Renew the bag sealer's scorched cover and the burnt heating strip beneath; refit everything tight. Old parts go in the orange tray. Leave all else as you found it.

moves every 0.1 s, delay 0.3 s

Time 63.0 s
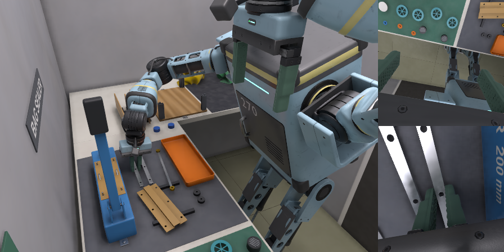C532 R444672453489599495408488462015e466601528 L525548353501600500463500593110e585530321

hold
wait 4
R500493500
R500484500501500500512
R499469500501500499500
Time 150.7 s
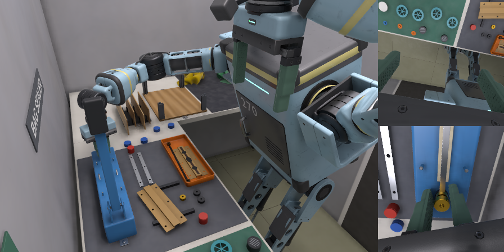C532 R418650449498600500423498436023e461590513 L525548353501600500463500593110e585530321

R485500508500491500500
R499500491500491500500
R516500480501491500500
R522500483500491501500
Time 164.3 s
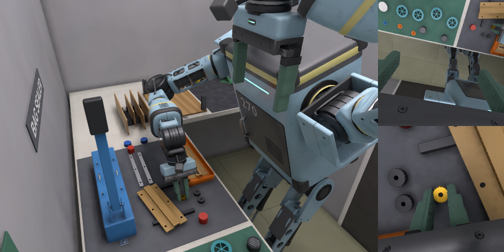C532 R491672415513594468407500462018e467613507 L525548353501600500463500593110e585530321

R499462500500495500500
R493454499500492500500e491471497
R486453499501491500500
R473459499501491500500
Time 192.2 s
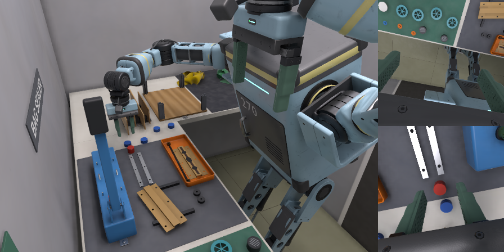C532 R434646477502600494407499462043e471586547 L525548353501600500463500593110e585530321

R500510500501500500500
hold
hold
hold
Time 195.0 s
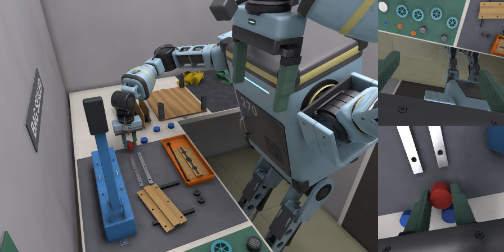C532 R434667484499600500407500462028e472592547 L525548353501600500463500593110e585530321

R480467466
R475480458500500500500
R472491454
R473497455e484497450
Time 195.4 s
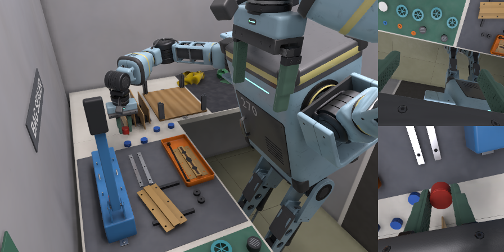C532 R432646481499600500407499462028e470584545 L525548353501600500463500593110e585530321

R476500461
R485507475
R493512489
R498509498
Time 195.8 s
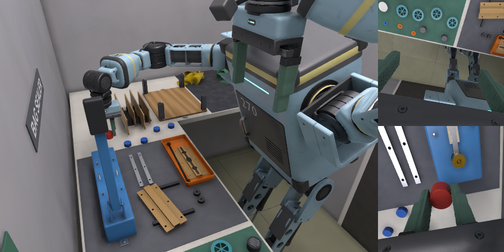C532 R422638462500600500407500462028e462583524 L525548353501600500463500593110e585530321

R500503500
hold
hold
R500504500
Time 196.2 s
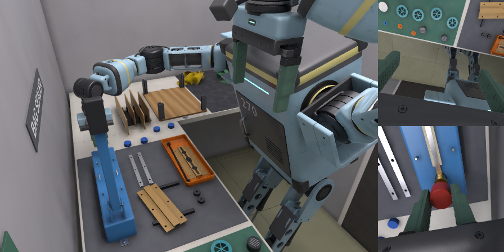C532 R416641453499600500407499462028e461584515 L525548353501600500463500593110e585530321

R500508500
R500511500
R500511500
R500510500
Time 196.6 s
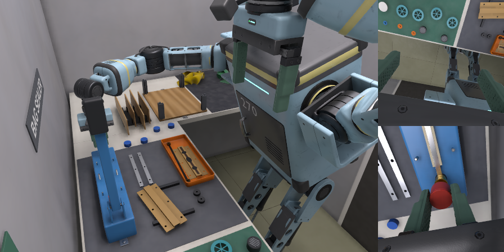C532 R416642453499600500407499462028e461585515 L525548353501600500463500593110e585530321

R500507500
R500504500
R500502500
hold
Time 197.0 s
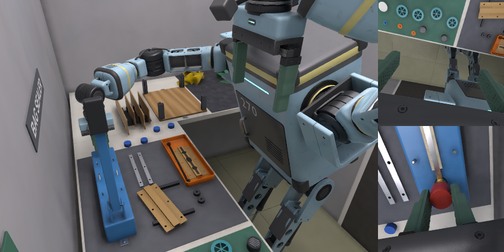C532 R416647452499600500407499462028e461587515 L525548353501600500463500593110e585530321

hold
R500505500
R500511500
R500514500
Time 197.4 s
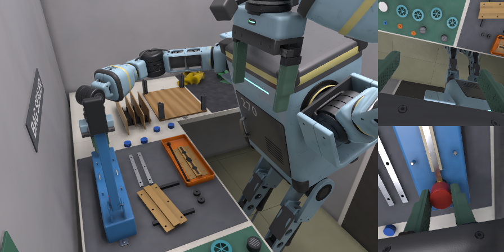C532 R416648452499600500407499462028e461587515 L525548353501600500463500593110e585530321

R500513500
R501517501
R501521501
R501521501
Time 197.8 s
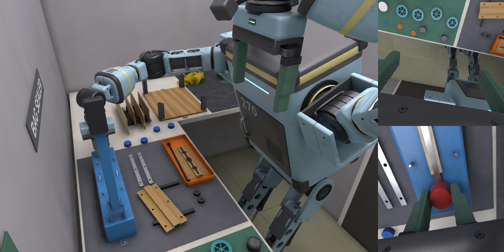C532 R416650452499600500407499462028e461589515 L525548353501600500463500593110e585530321

hold
hold
hold
R500511501
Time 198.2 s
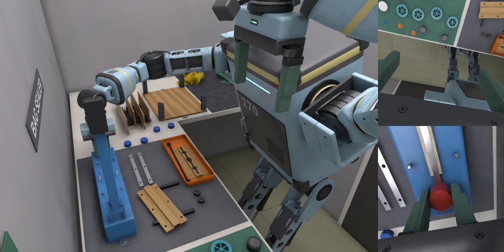C532 R416652452498600499407498462029e461590514 L526548353501600500463500593110e585530321

R500507501
R500502500
R500499500e500495500
R500498500
hold
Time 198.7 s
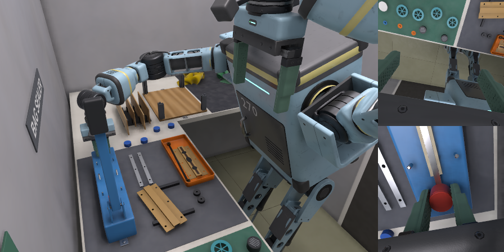C532 R416652452499600499407499462028e461590514 L525548353501600500463500593110e585530321

hold
R500499500500500500510
R500500500
hold
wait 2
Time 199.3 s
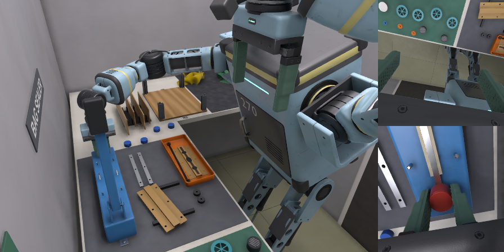C532 R416652452499600499407499462028e461589515 L525548353501600500463500593110e585530321

hold
hold
hold
hold
hold
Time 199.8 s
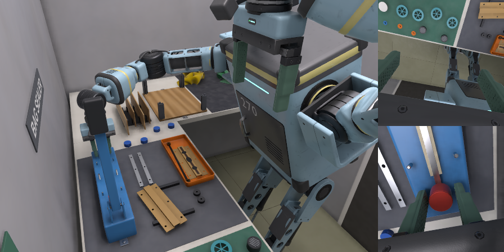C532 R416652452499600499407499462038e461589515 L525548353501600500463500593110e585530321

R500494500
R501486500
R502474499500499500500
R506469495500498499500
R519478482500497499500
R533493469500496500500
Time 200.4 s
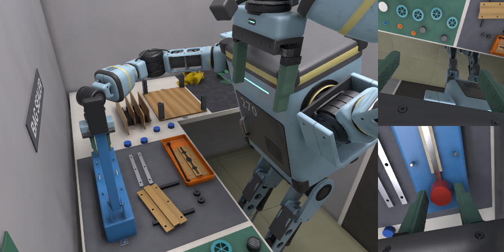C532 R416649452499600499407499462038e461587515 L525548353501600500463500593110e585530321

R539502464501496500500e498499485
R540504464500496500500e498499481
R540504463500496499500e499502479
R540504464500497499500e500503475
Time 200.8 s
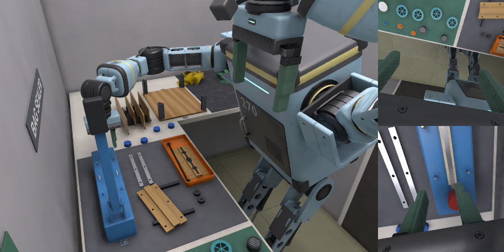C532 R424640445499600499409499458038e460584513 L525548353501600500463500593110e585530321

R541506464500497499500e501504473
R540504463500497500500e502503471
R540506464500496500500e502505469
R539506464500496500500e504505468
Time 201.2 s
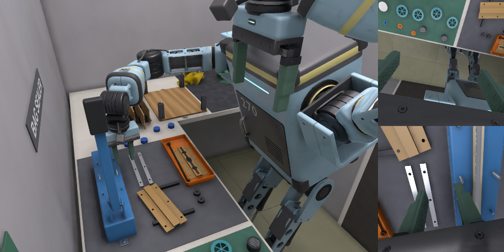C532 R443642429500600500412500453038e460585504 L525548353501600500463500593110e585530321

R539509465500496499500e507506466
R537514467500496499500
R529526475500496500500
R519535484500497500500
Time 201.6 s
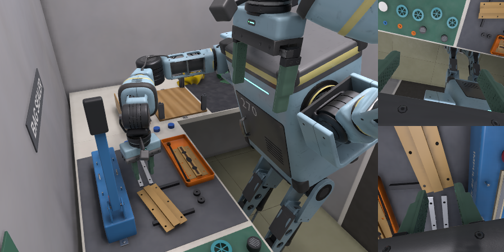C532 R461644414500600500414500448038e462586490 L525548353501600500463500593110e585530321

R509529492499497500500
R503519497
R500509500
hold
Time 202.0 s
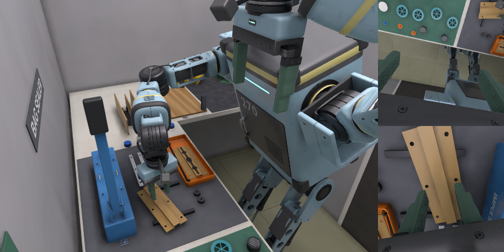C532 R474657402500600501418501443038e466593478 L525548353501600500463500593110e585530321

hold
hold
R500504500
R501509501
R501516502
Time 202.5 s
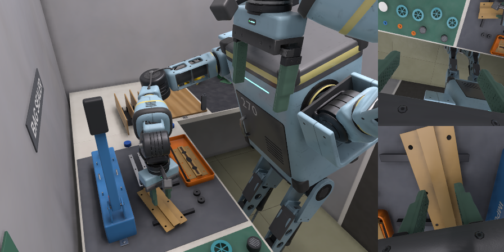C532 R474660402500600500418500442038e467596477 L525548353501600500463500593110e585530321

R501521502499500500500
R501518501e501507501
R500512501
R500505500
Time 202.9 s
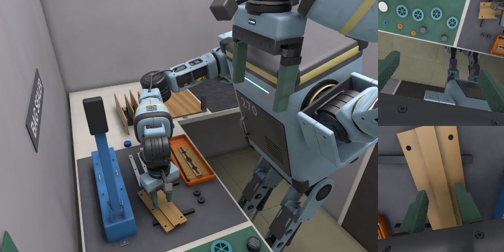C532 R475665402500600500418500442038e467598478 L525548353501600500463500593110e585530321

hold
hold
R500500500500500500497
hold
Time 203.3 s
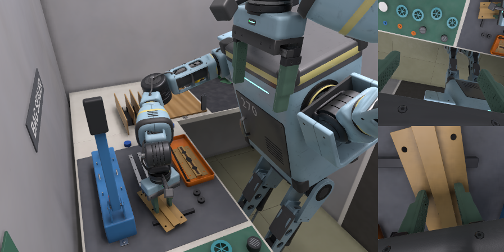C532 R475670403500600499418500442038e467600478 L525548353501600500463500593110e585530321

R500500500500500500497
hold
R500500500500500500497
hold
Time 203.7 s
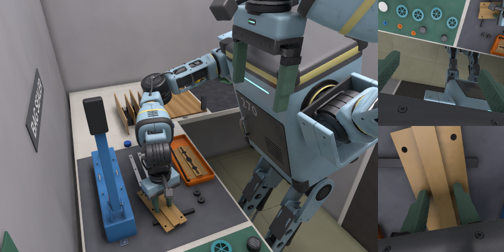C532 R475670403500600499418500442032e467600478 L525548353501600500463500593110e585530321

R500500500500500500497
hold
R500500500500500500497
hold
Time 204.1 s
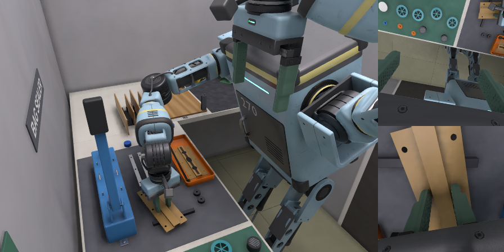C532 R475670403500600499418500442029e467600478 L525548353501600500463500593110e585530321

R500500500500500500497
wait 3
R500495500
R500488500
R499477500500501500500
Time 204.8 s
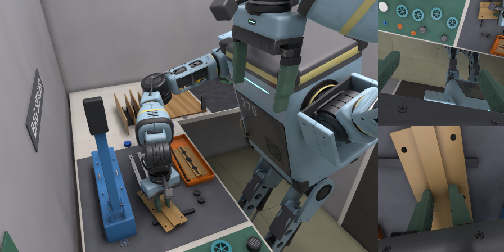C532 R475670403500600499418500442023e467600478 L525548353501600500463500593110e585530321

R500468500500502500500
R498460500500503500500
R496456503500505500500e494475504
R485459510500506500500e493475512
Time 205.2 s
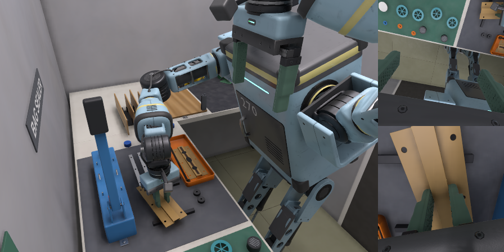C532 R475664403500600499418500443023e467598478 L525548353501600500463500593110e585530321

R475467518500506500500
R467479525500505500500
R463489529501505500500
R461495529501505500500
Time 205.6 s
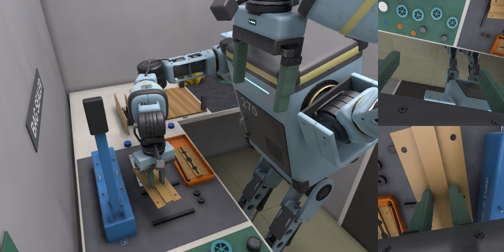C532 R470644406499600499414499450023e464588481 L525548353501600500463500593110e585530321

R461497529500505500500
R465500527500505500500e498497524
R471504522500504500500e499498517
R482508513500503500500
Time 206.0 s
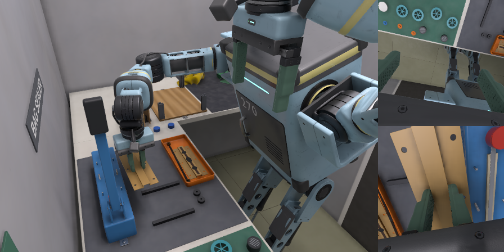C532 R456639416499600499410499456023e461585493 L525548353501600500463500593110e585530321

R493511505
R499507501
hold
hold
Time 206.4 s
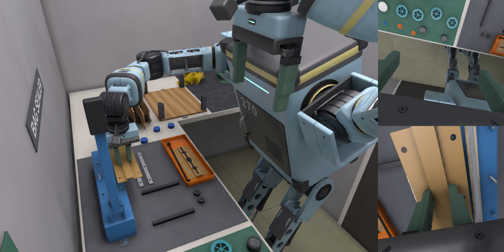C532 R443641425500600499408500461023e460585501 L525548353501600500463500593110e585530321

R493500497
R485501494
R476502491500501500500
R470503489
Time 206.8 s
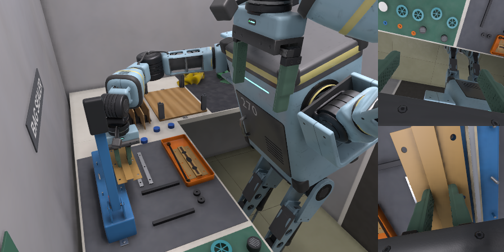C532 R443643426500600499408499462023e460586501 L525548353501600500463500593110e585530321

R477507491
R487512495
R494513498
R498511500
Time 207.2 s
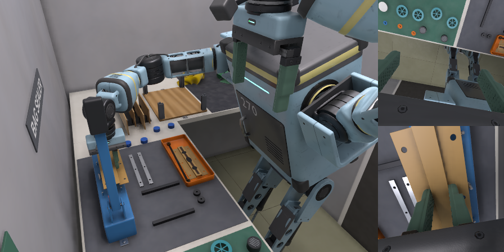C532 R432644421500600499407500462023e461586494 L525548353501600500463500593110e585530321

R500507500
hold
hold
hold
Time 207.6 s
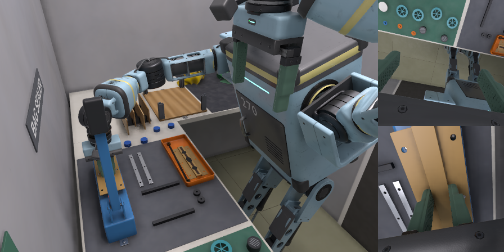C532 R429649420500600499407499462023e462589490 L525548353501600500463500593110e585530321

R500505500
R500510500
R501512500
R501511500
R501507500
R500503500501500500500
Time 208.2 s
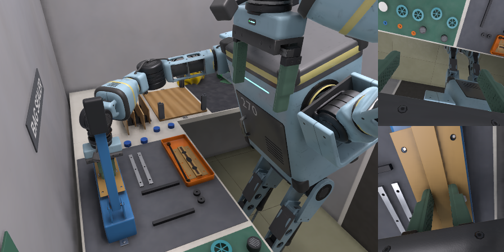C532 R429651420499600499407499462023e462590490 L525548353501600500463500593110e585530321

hold
hold
R501502500500500500508
R500501500
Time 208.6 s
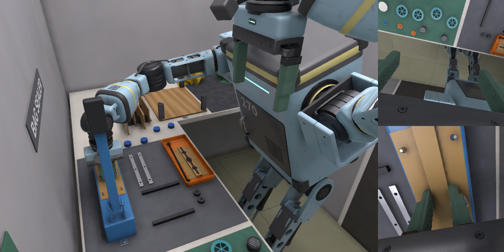C532 R429654420499600499407499462023e463592490 L525548353501600500463500593110e585530321

R500499500
R500499500
hold
hold
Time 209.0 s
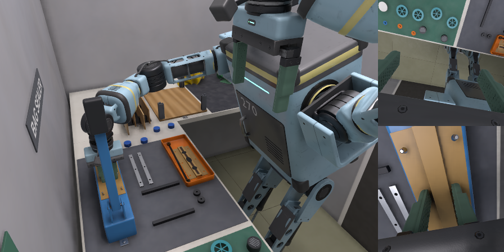C532 R429654420499600499407499462031e462592490 L525548353501600500463500593110e585530321

R500494500e499493500
R500487500
R499477500
R502473503500500499497
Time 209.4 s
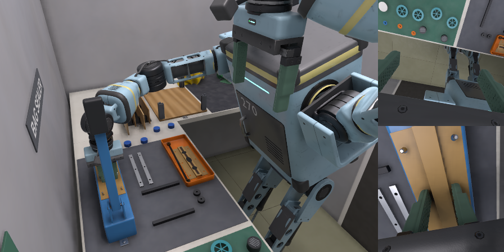C532 R429654420499600499407499462031e462592490 L525548353501600500463500593110e585530321

R510477516
R520488531500500500497
R525497540
R526504542e501499549
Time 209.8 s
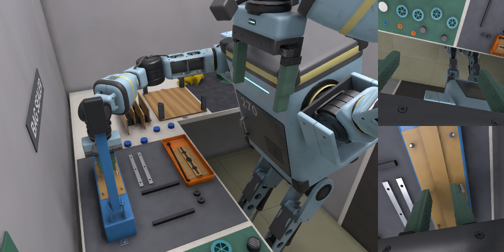C532 R430643421499600499407499462028e462586491 L525548353501600500463500593110e585530321

R527509542e504500547
R527511541
R524520537501500499500
R520529532
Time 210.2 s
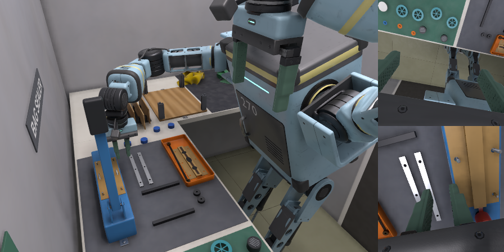C532 R441643439499600499407499462025e460585511 L525548353501600500463500593110e585530321

R515535522
R509536513
R504528505
R501517502
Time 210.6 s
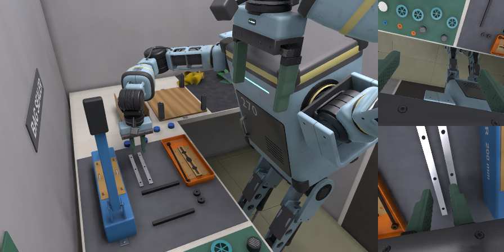C532 R451653454500600500407500463025e464589528 L525548353501600500463500593110e585530321

R500508500
hold
hold
hold
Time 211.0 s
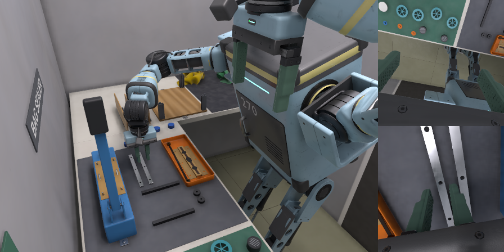C532 R452664457500600500407500463025e466595531 L525548353501600500463500593110e585530321

R500508501
R501516501e500504498
R501520501
R500517500
R501511500
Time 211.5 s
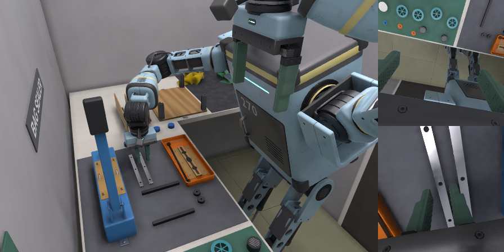C532 R452664456500600500407500463025e466596531 L525548353501600500463500593110e585530321

R500504500
hold
hold
R500499499500500500475
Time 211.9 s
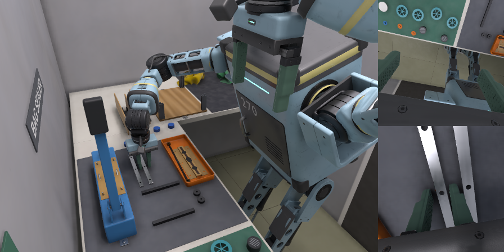C532 R452672457500600500407500463025e466598530 L525548353501600500463500593110e585530321

hold
R500500500
hold
hold
hold
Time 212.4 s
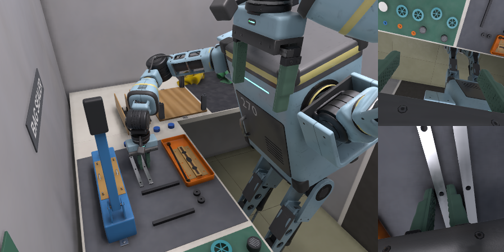C532 R452672457500600500407500463014e466598530 L525548353501600500463500593110e585530321

R500493500
R500484500
R499472500
R499462499
R497453497
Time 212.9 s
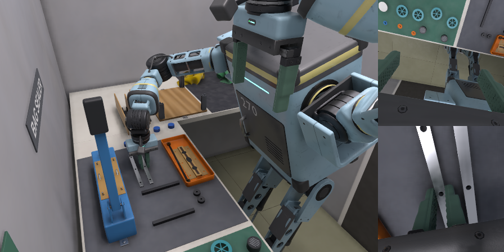C532 R453671457500600500407500463013e466598530 L525548353501600500463500593110e585530321

R494450493e495475496
R484458481
R473469470
R467483463500500500500
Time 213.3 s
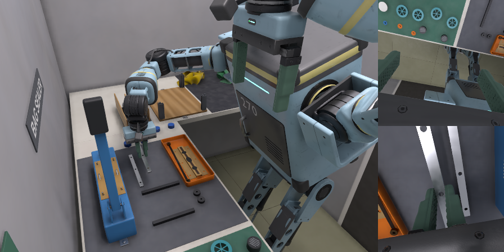C532 R452655456500600500407500462013e465591531 L525548353501600500463500593110e585530321

R465492461
R465496460
R465497460e498496448
R467500462e502497448
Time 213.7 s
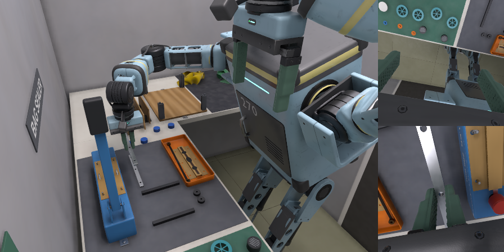C532 R441641445500600500407500462013e461585519 L525548353501600500463500593110e585530321

R470504467e506500451
R481509479
R492513492
R497510499
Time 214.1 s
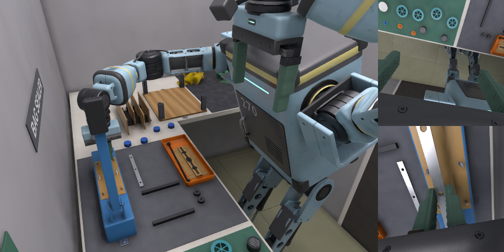C532 R427640427500600500407500462013e461584496 L525548353501600500463500593110e585530321

hold
hold
hold
R499506500
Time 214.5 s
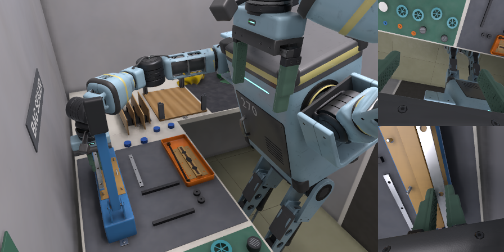C532 R421643421499600500407499462013e462585486 L525548353501600500463500593110e585530321

R499511500
R499513500
R499510499
R500506500
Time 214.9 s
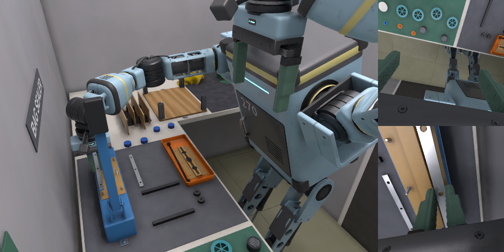C532 R421644421499600500407499462013e463586486 L525548353501600500463500593110e585530321

R501502500
hold
R500500500
R500501500
